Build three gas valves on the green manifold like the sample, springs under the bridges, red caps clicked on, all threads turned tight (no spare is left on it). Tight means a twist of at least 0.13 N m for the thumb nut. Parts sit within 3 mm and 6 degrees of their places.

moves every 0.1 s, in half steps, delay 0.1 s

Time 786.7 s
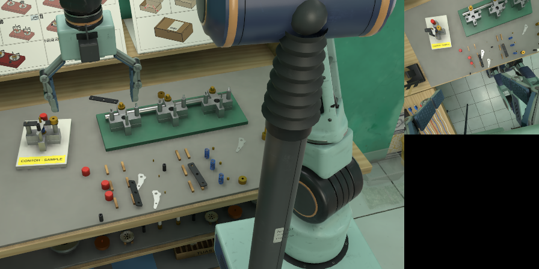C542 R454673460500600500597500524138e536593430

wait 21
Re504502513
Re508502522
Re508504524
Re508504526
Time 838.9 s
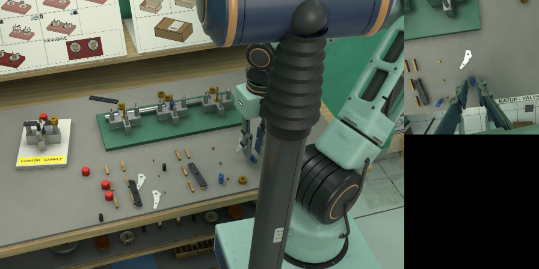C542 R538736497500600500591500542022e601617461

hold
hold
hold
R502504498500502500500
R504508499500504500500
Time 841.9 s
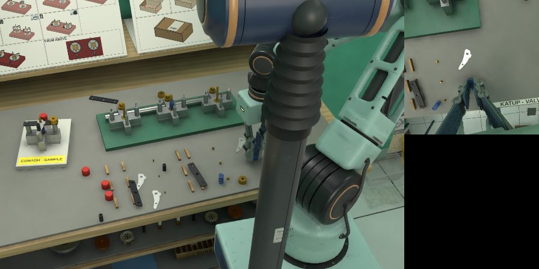C542 R539738496499600503591500542011e602617460

R500510500
R500508500
R500506500502500500500
R500502500502500500511
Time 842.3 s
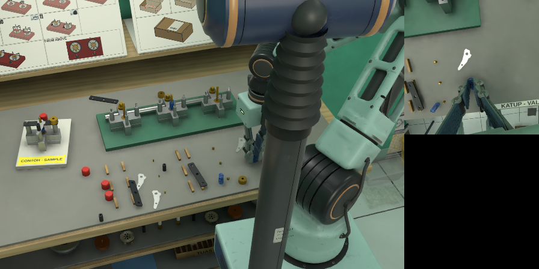C542 R539740496499600503591500542011e601617462

hold
hold
hold
R500496500
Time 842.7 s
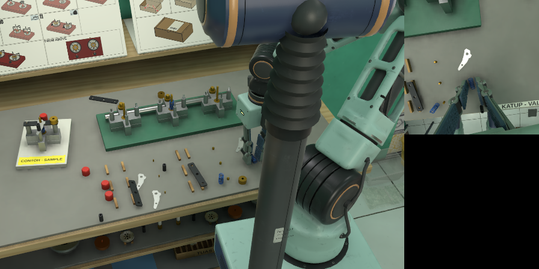C542 R539741496498600504591500542022e601617461

R500478500
R500464500
R500472500
hold
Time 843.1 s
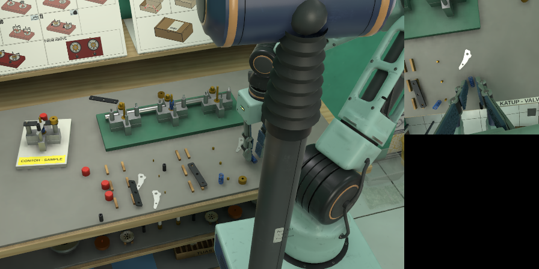C542 R539736496498600504591500542022e601615457

hold
hold
hold
R500488500494500497500
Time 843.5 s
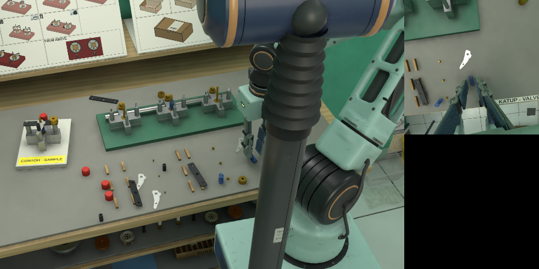C542 R539735496498600504591500542022e601615458

R500476502487500494500e500510514
R497478504481500491500e495518532
R497484504475500490500
R497488504472500487500
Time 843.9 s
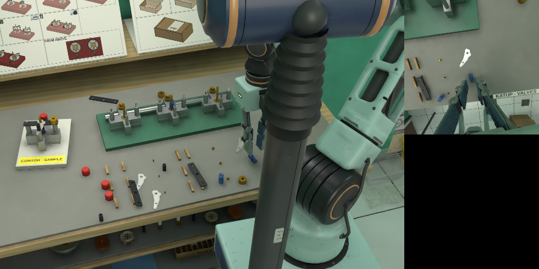C542 R538731497505599490591500542022e600618464

R497492504472500487500
R498496502472500485500
R498498502472500485500
R497500504472500487500e468544555
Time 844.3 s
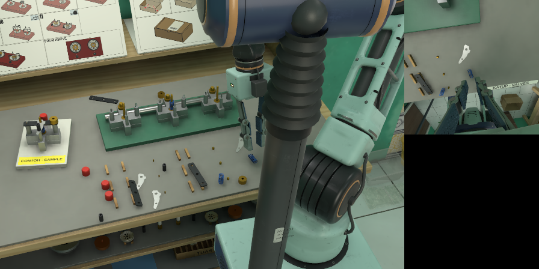C542 R538729498515594469591500542022e593625476

R497502504472500487500
R499504504472500487500
R497506504474500485500
R499512504474500485500
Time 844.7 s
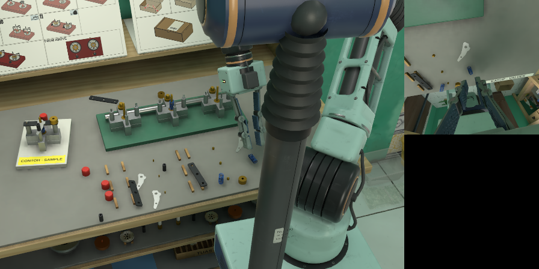C542 R537730499523583449591500542022e585635487

R497514504474500487500
R497520504479500490500
R500524502485500493500e481546527
R500520500
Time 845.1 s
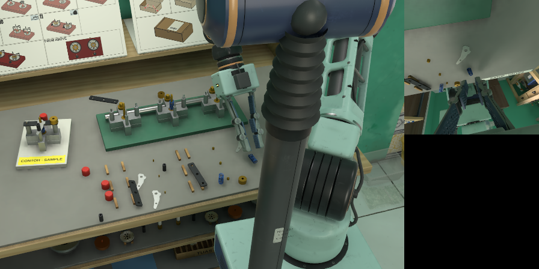C542 R537734499529571436591500542022e578646495

R500512500
hold
hold
R500500500500500500500
R500500500
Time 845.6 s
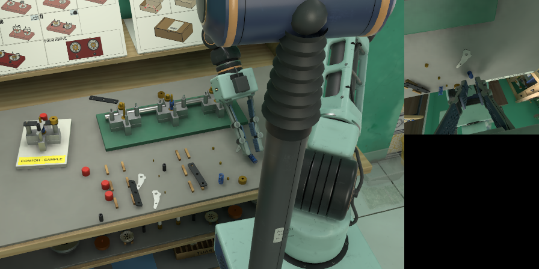C542 R537736499529571436591500542022e578647495

hold
R502504498
R505510497500502500500
R502516498
R500522500
R500522500
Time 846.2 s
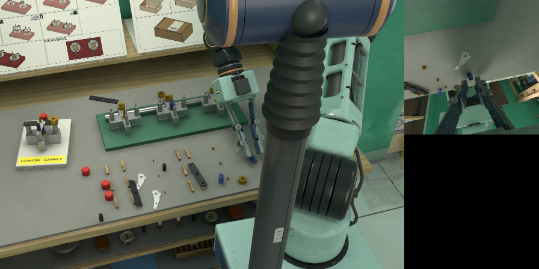C542 R538738499529571435591500541022e578648495

R502518500
R500512500
R500510500500500500487
hold
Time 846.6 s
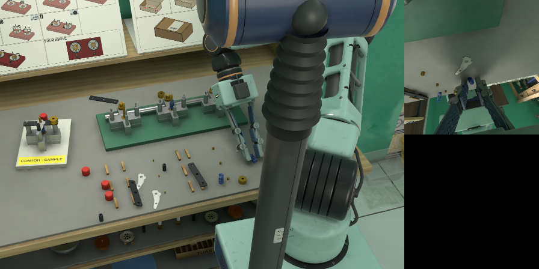C542 R537740499529570435591500541022e577650496

hold
hold
hold
hold
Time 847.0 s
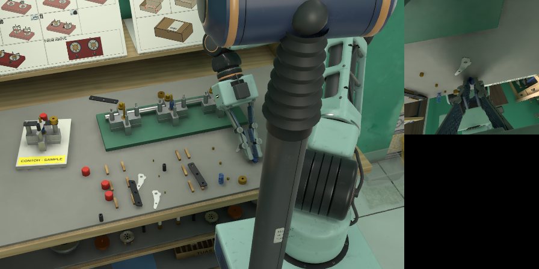C542 R538740499530570435591500541011e577650496

R496506497
R498488498504498503500
R498470498507496505500e515470484
R502464498515490509500e522456475
R504472499522484512500e526446468
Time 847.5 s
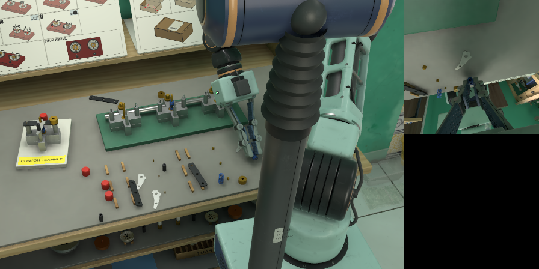C542 R538736499530575441589500545011e580644493

R504480499526480515500e529446462
R504486501526480517500
R504490501524480516500
R504492501524480516500
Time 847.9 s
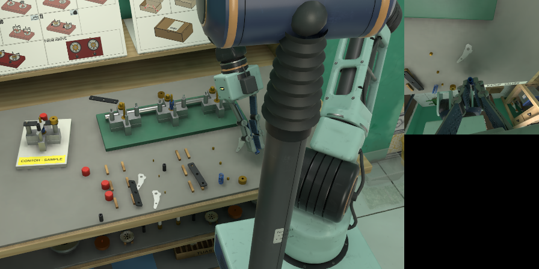C542 R539732499528588461581500558011e587632485

R504494499523482518500
R504494499523482520500
R504496499521480522500e549476452
R504496501521480522500
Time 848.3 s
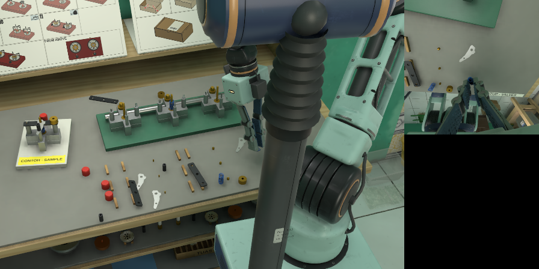C542 R540731498519596481572500570011e596625474

R504498501521480522500
R502498498519482521500
R502500498518480523500e564506446
R504500499516480525500
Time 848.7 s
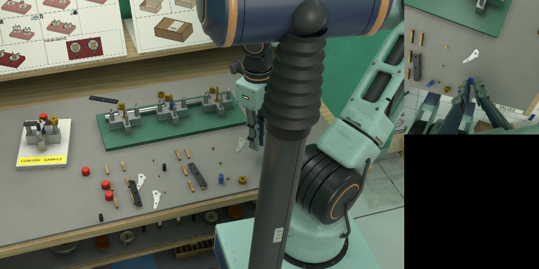C542 R540731498503600498560499580011e608623462

R504500499516480525500
R502500500516480525500
R502502498514480527500
R502502498512482526500
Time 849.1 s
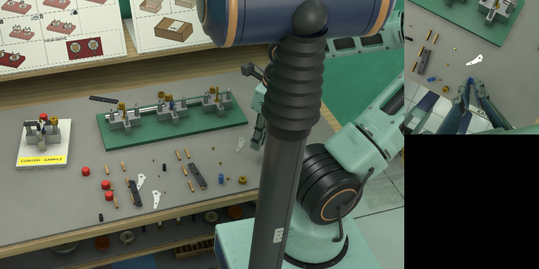C542 R541731498483598509547500588011e622629450

R504502499513480529500
R502504498511480528500
R505504497510482526500
R502506498509480528500
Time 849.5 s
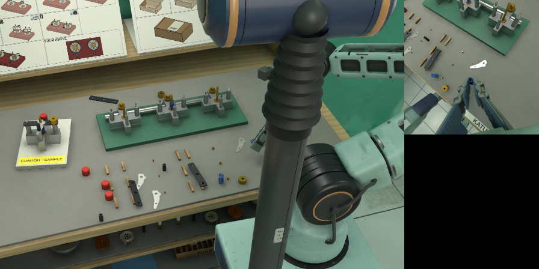C542 R542731497462591513533500594011e636645437

R503508496509480528500e547606451
R502508498509480530500
R502512498507480530500
R505516497505482527500
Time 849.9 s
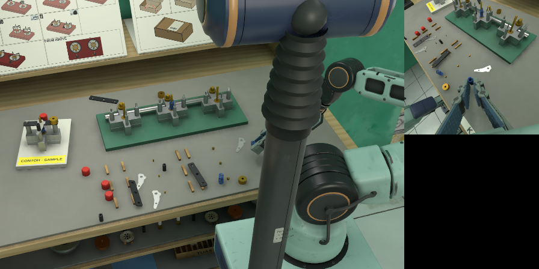C542 R542733497440579511518500598011e645669426

R503522496503484521500
R500524498502488514500
R500520500501494508500
R500510500
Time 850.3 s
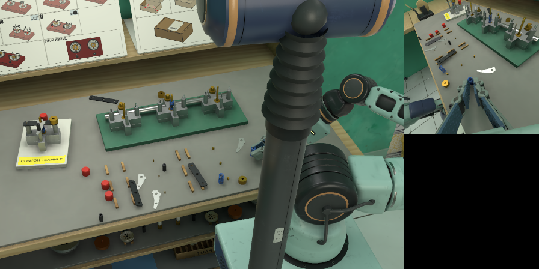C542 R542738496430571507510500600011e646681423

hold
hold
hold
R500504500
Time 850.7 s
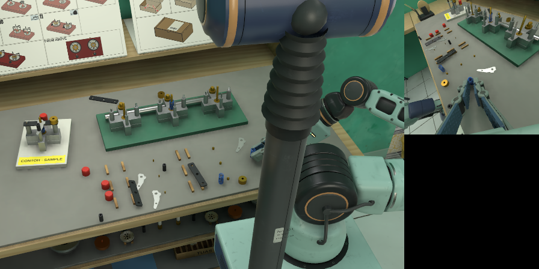C542 R542738496430571507510500600011e646683423

R500510500
R500510500
R502508500
R502506500
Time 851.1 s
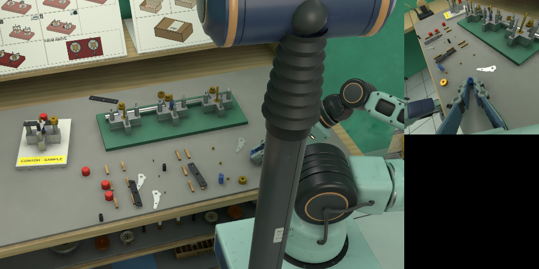C542 R542740496430571507510500600011e646684423

R500502500500500500512
hold
hold
hold
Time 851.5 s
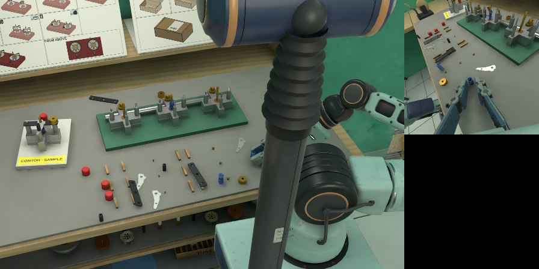C542 R543741496430571507510500600024e646684423

R500498500
R500478500
R500454500e500482500
R500444500e500480500
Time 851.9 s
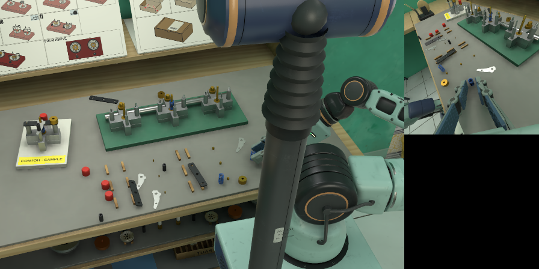C542 R543735496430571507510500600024e646681423

R498448500
R498468500
hold
R500500500
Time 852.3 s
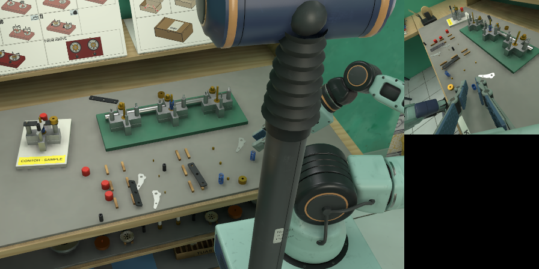C542 R542728496430571507510500600024e646678423

hold
hold
R500486502499506494500
R498474502498514487500
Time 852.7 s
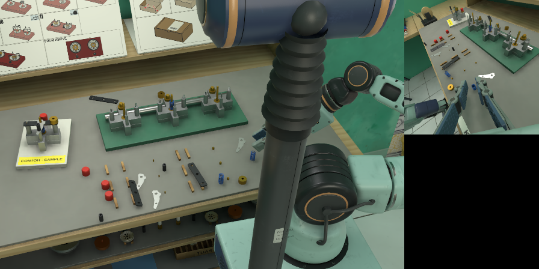C542 R542728496430571507510500599024e646678423

R494478501497522481500
R494486501494530475500
R493492503493534472500e466374523
R491498503491534472500e456378533
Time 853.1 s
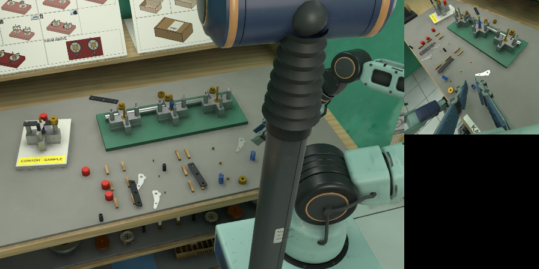C542 R541723497448584517532500595024e641652426

R493502503488534474500e440378541
R493504503488534476500
R494506501486534475500
R494508501484534477500
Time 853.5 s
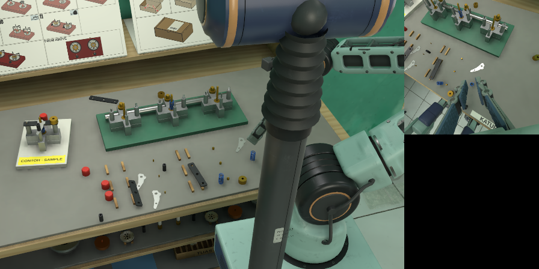C542 R540724497468593520552500585024e631632433

R494510501482534477500e419434559
R492512499479534478500
R494516501479534480500
R494518501479532482500
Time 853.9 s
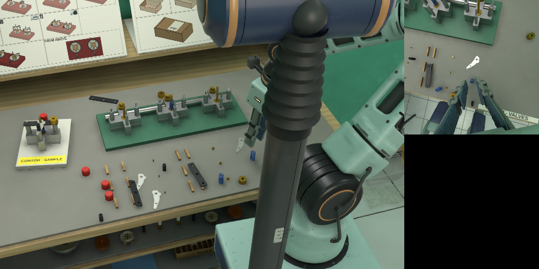C542 R538726497489599512573500569024e613616445

R494522499482526485500
R496524499486520489500
R498518500493512495500
R500510500
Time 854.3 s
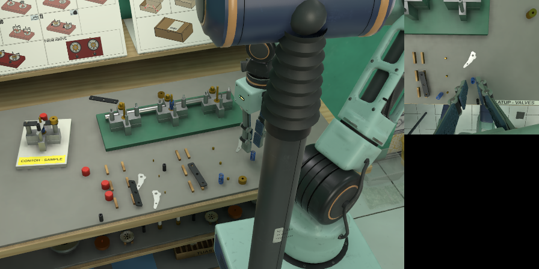C542 R537731497500600500584500554024e601614457

hold
hold
hold
R502504500
R506510501
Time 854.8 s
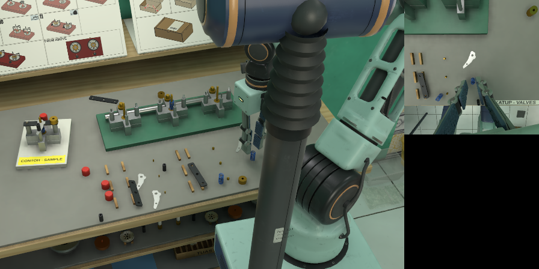C542 R537732497500600501584500554024e600614459

R504512501
R500514500
R500516500e504512513
R500516500e504512513
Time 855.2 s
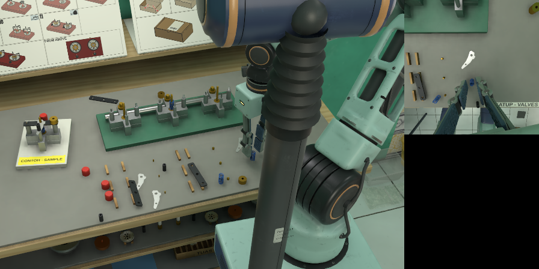C542 R538735498500600501584500554024e600615460

R500510500e499506508
Re498502502
hold
R500500500500500500486
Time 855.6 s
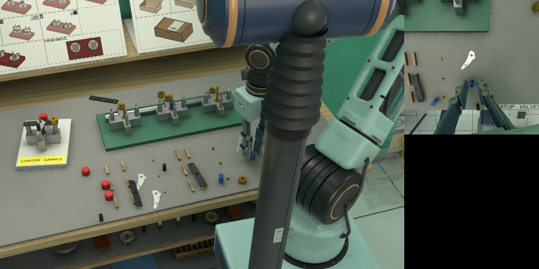C542 R538737498500600501584500554024e600617461

R500500500
hold
hold
hold
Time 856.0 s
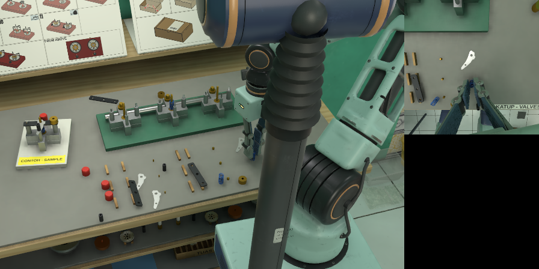C542 R538737498500600501584500554011e600617461

hold
R500496500500500500497
R497478504
R493456515500502500500
R481444541500506500500
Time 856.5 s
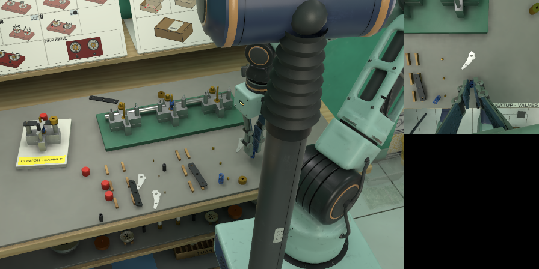C542 R537732499500600501585500553011e600615459

R468442568498512500500
R462446583498514500500e473512540
R461452587500514500500e470518548
R459456588500514500500e461518548
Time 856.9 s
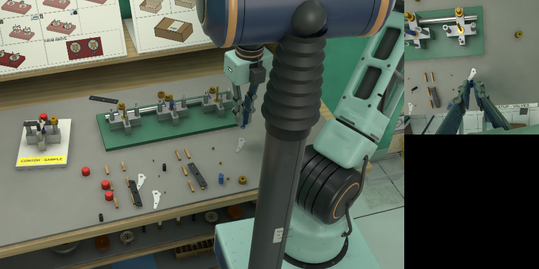C542 R530720516500600500589500545011e594617467

R456460590502516500500e455520549
R458466590502516500500e451522550
R460470591502514500500e449526552
R465486575502512500500e454528545
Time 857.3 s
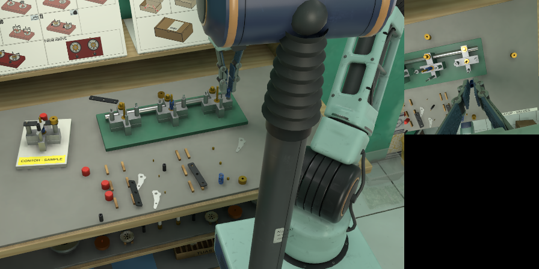C542 R521712533500600499594500535011e586621475

R474500554502510500500e464524532
R487508530e481514517
Re497504506
R500502500
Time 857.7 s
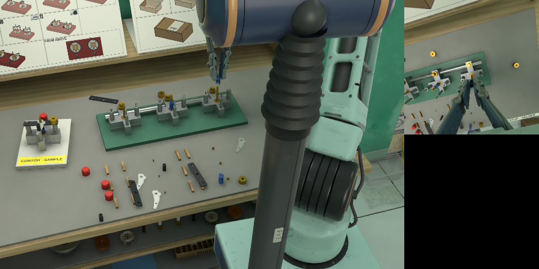C542 R517712543500600499595500530011e579626483

hold
hold
hold
R500504500
R500510500
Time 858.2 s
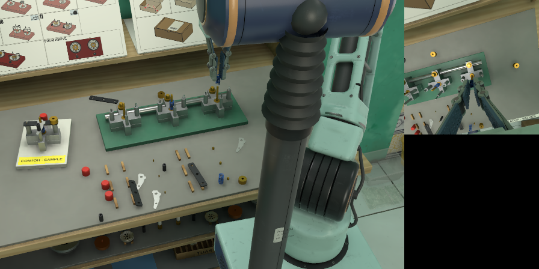C542 R517712543500600500595500530011e579626483

R500522500
R500530500
R500534500
R500534498
